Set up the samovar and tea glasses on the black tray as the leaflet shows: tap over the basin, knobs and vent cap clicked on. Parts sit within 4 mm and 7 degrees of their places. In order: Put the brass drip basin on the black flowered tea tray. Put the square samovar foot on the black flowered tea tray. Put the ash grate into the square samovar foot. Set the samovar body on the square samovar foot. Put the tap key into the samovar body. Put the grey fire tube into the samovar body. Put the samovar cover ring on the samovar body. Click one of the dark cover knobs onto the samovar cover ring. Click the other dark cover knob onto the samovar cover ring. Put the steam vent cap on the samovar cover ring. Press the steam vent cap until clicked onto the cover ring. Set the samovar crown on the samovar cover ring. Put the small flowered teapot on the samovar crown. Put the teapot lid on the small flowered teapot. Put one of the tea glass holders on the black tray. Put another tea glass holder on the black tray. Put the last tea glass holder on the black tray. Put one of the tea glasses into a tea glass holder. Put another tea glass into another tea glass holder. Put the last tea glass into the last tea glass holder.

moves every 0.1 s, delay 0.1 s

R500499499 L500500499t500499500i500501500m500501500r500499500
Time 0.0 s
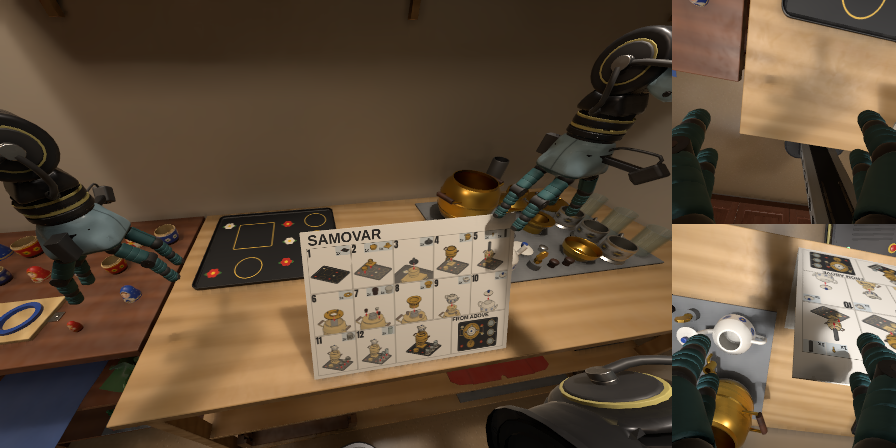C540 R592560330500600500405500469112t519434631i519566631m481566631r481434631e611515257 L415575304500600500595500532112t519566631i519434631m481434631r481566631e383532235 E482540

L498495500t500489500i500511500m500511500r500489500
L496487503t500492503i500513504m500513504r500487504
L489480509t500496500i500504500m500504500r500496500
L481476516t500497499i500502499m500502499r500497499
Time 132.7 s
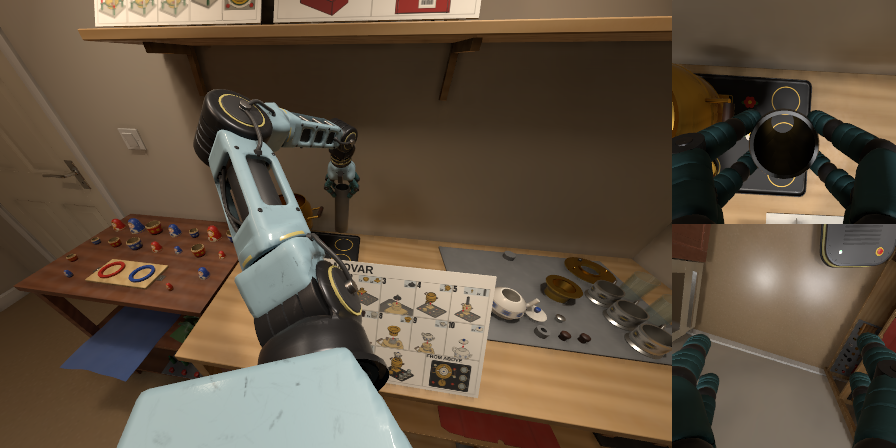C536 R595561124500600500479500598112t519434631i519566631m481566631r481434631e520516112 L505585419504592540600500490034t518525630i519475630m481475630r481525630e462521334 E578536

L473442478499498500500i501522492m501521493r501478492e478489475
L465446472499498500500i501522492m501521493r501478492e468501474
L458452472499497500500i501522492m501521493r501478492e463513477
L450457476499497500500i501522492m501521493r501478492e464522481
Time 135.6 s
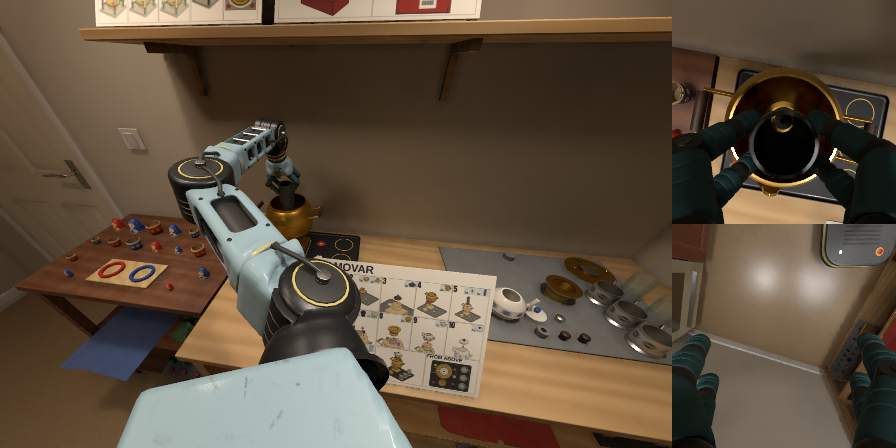C536 R595561124500600500479500598112t519434631i519566631m481566631r481434631e520516112 L455589428500593537600499502034t518525630i519475630m481475630r481525630e446543332 E578536

Li501521493m501521493r501478492
Li501521493m501521493r501478492
L500499498i501521493m501521493r501478492
L500502498499500500500i501521493m501521493r501478492
L501505498498500500500i501521493m501521493r501478492
L501509499i501521493m501521493r501478492
L501512499i501521493m501521494r501478492
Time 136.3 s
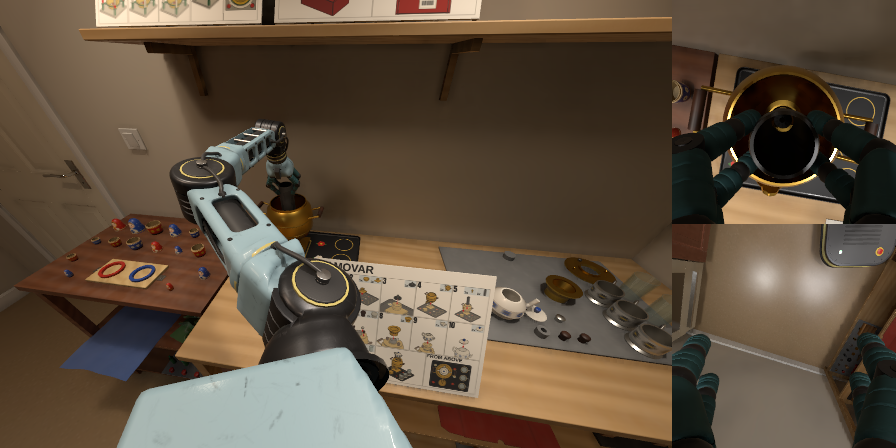C536 R595561124500600500479500598112t519434631i519566631m481566631r481434631e520516112 L456590428500593536600499502034t518525630i519475630m481475630r481525630e446543332 E578536

L500515499i501521493m501521494r501478492e499508502
L500516499i501521493m501521493r501478492e498509500
L500515498i501521493m501521493r501478492
L500512498i501521493m501521493r501478492
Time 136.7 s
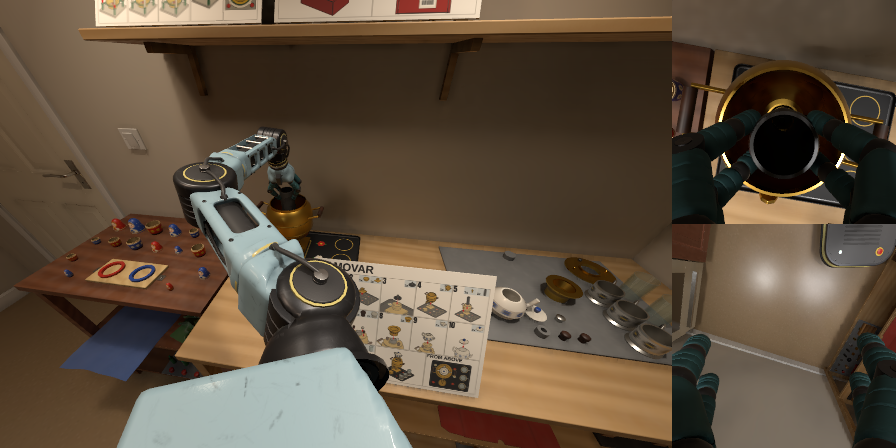C536 R595561124500600500479500598112t519434631i519566631m481566631r481434631e520516112 L456595428500594535600499503034t518525630i519475630m481475631r481525630e446545333 E578536

L500508498i501521493m501521493r501478492
Li501521493m502521493r501478492
Lt500488497i501521493m502521493r501478492
Li501521493m502521493r501478492
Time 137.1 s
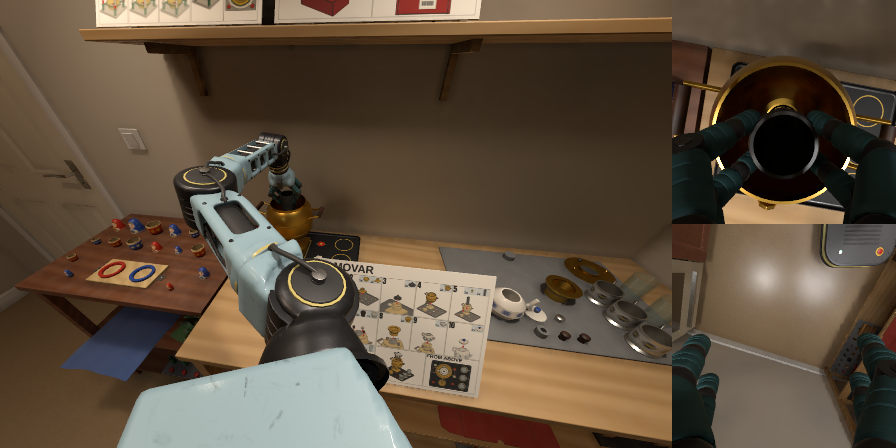C536 R595562124500600500479500598112t519434631i519566631m481566631r481434631e520516112 L456599428500594535600499503034t518525630i519475630m481475631r481525630e446547333 E578536

Li502521493m502521493r501478492
Li502521493m502521493r502478492
L500494499i502521493m502521493r502478492
L500486498i502521493m502521493r502478492
L500478498i502521493m502521493r502478492
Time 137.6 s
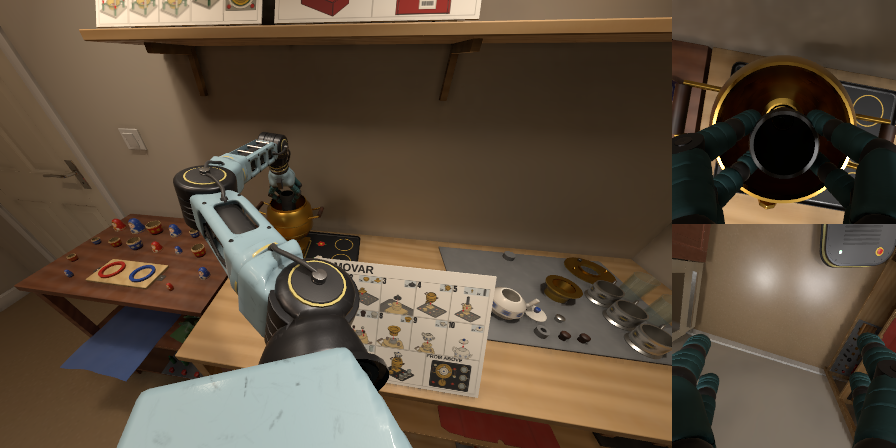C536 R595562124500600500479500598112t519434631i519566631m481566631r481434631e520516112 L456598428500594535600499502034t519525630i519475630m481475631r481525630e446547333 E578536

L500475498i502521493m502521493r502478492
L500479498i502521493m502521493r502478492
Li502521493m502521493r502478492
L500494499i502521493m502521493r502478492
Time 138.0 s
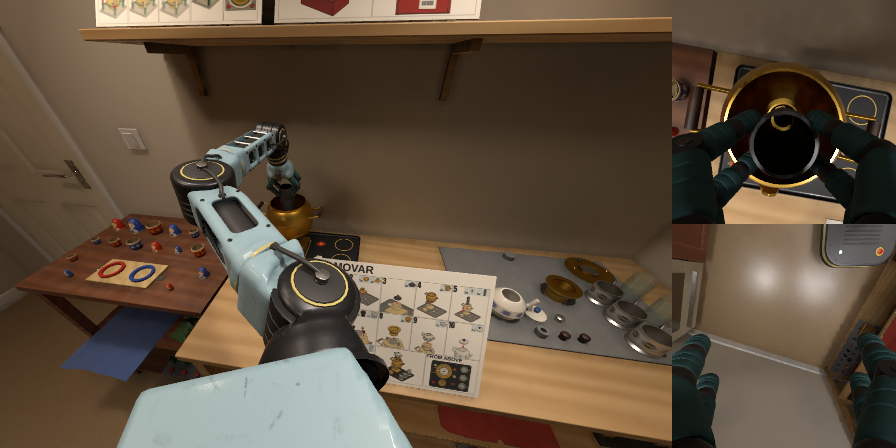C536 R595562124500600500479500598112t519434631i519566631m481566631r481434631e520516112 L456591428500594535600499502034t519525630i519475630m481475631r481525630e446544333 E578536

Li502521493m502521493r502478492
Li502521493m502521493r502478492
Li502521493m502521493r502478492
Li502521493m502521493r502478492
L500499499498500500500i502521493m502521493r502478492
L500502500497500500500i502521493m502521493r502478492
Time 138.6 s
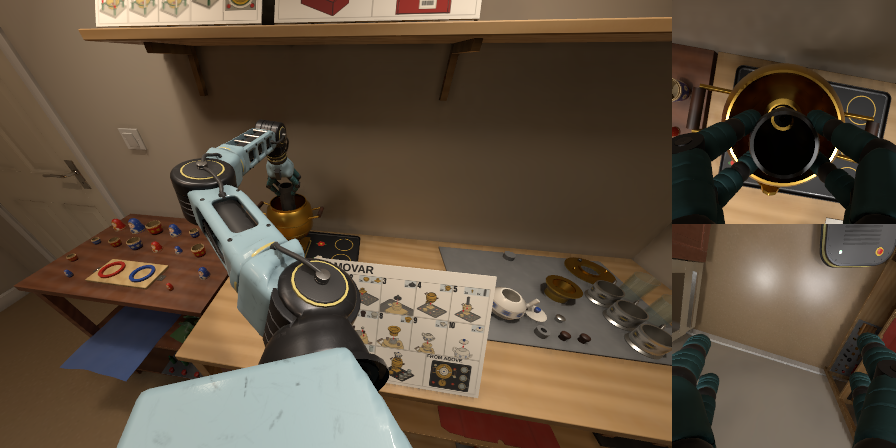C536 R595561124500600500479500598112t519434631i519566631m481566631r481434631e520516112 L456591428500594535600499502034t519525630i519475630m481475631r481525630e446544332 E578536

L500506500497500500500i502521493m502521493r502478492
L500510500i502521493m502521493r502478492
L500513499i502521493m502521493r502478492
L500514499i502521493m502521493r502478492
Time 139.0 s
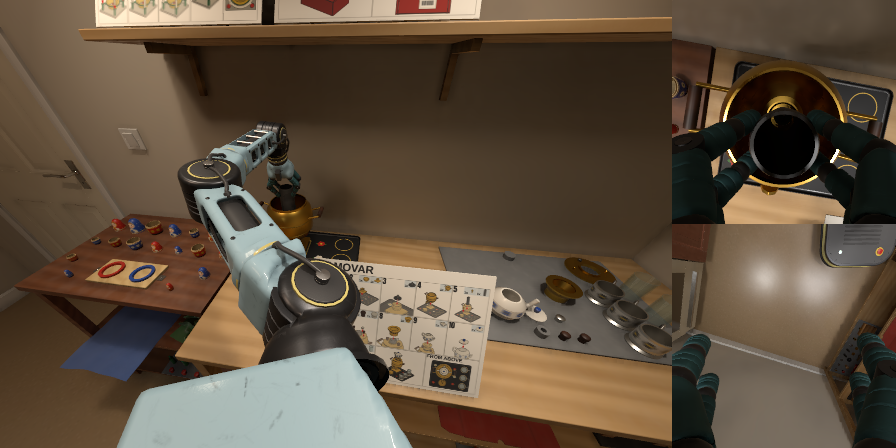C536 R595562124500600500479500598112t519434631i519566631m481566631r481434631e520516112 L456592428500595532600499502034t519525630i519475630m481475631r481525630e448545334 E578536

L500514498i502521493m502521493r502478492
L500511498i502521493m502521493r502478492
L500507498i502521493m502521493r502478492
Li502521493m502521493r502478492
